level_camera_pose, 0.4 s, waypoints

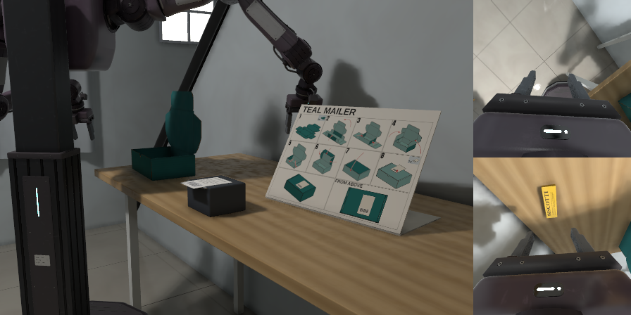R 215 157 1471, -7 94 33, -98 0 -21, 75. L -637 218 1793, 7 94 33, 98 0 -20, 66. Base. Camera 329, 0 17 99, 100 0 0
R554539618493594533402500479075 L341554698507594533598500480066 B500500500

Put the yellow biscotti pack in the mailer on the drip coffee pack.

R555558616493594533402500479075 L341555698507594534598500479066 B500500499
